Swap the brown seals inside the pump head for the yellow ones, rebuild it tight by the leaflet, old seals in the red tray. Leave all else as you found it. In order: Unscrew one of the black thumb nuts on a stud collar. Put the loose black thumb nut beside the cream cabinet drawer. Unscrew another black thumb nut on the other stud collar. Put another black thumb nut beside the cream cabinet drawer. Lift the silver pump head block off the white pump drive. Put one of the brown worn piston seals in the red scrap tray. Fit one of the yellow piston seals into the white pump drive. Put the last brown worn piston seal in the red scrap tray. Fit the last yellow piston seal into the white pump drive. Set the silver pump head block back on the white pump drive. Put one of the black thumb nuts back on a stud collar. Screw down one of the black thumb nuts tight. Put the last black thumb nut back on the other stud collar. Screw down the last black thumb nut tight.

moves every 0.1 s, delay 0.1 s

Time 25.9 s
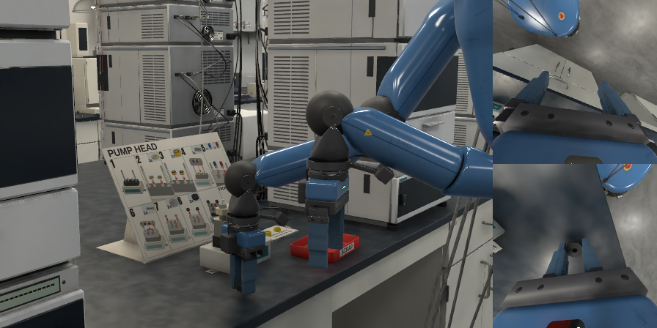C510 R500622567500600500556500417029e571534589 L534582503500600500464500407094e611548504

hold
hold
hold
hold
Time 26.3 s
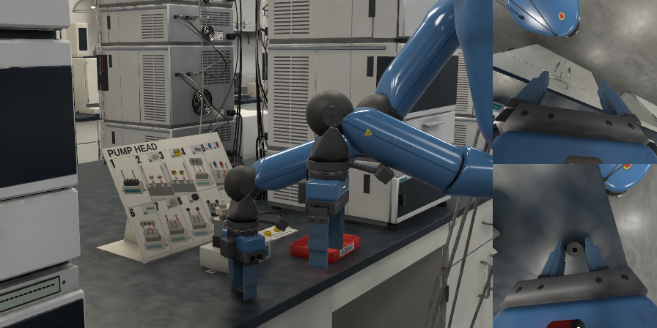C510 R500623567500600500556500417040e570533588 L534582503500600500464500407094e611548504

R500489502500504500500
R500478505501510500506
R501471512501523500500
R501469519500537500500
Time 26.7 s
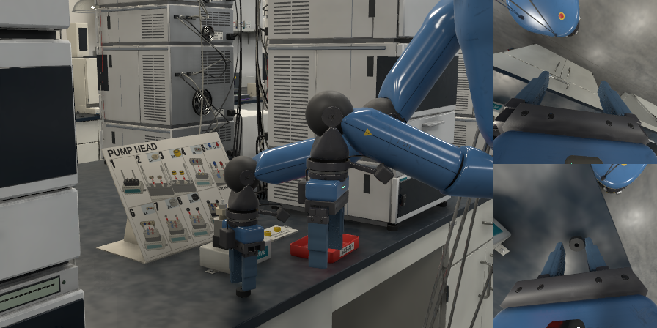C510 R500619568500600500550500413040e573535589 L534582503500600500464500407094e611548504

R501470523500545500500
R501473524500547500500
R501474524500547500500
R501474523500546500500
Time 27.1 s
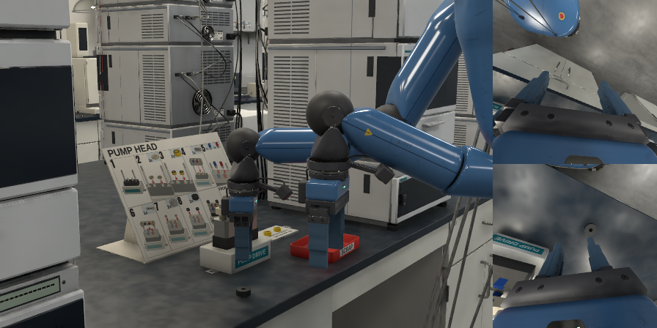C510 R500604579499600500480500402046e578539594 L534582504500600500464500407094e611548504

R501473523500546500500
R502474523500546499500
R501474522500546499500
R500474523500546500500
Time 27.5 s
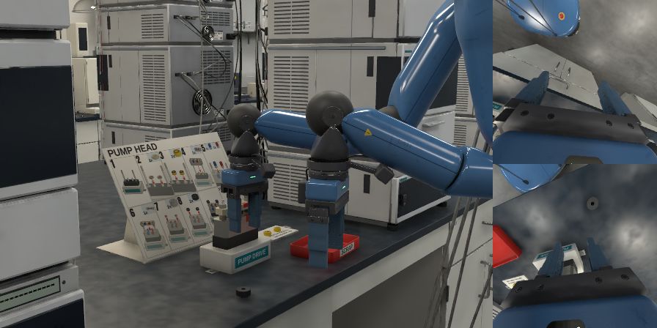C510 R501592589500600500421500438046e580541598 L534582503500600500464500407094e611548504

R501475523500546500500
R501476523500546500500
R501479525500546500500
R501484527500546500500
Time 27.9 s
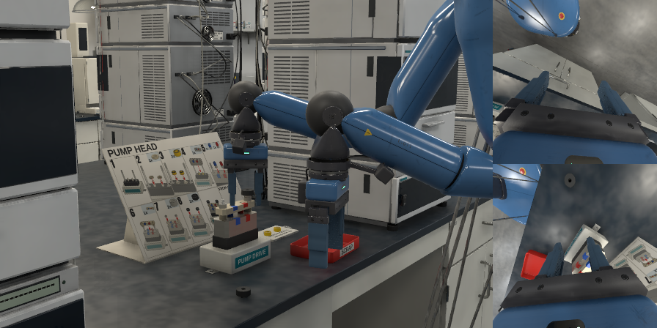C510 R501581599499600500400499504046e579540602 L534582503500600500464500407094e611548504

R501489530500546500500
R501493532500546500500
R501497533500546500500
R502499534500546500500
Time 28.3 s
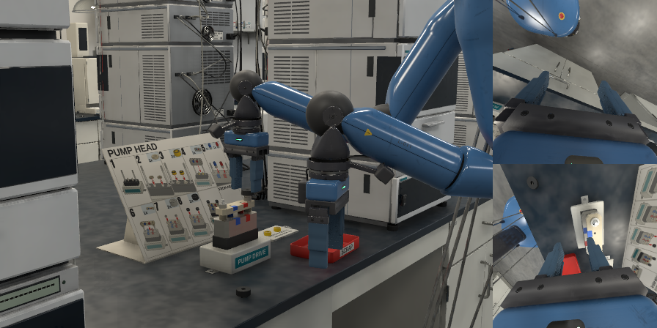C510 R501577613499600500427500568046e578540607 L534582503500600500464500407094e611548504

R502500534500545500500
R501501531500541500500
R501506525500533500500
R500512517501523500500
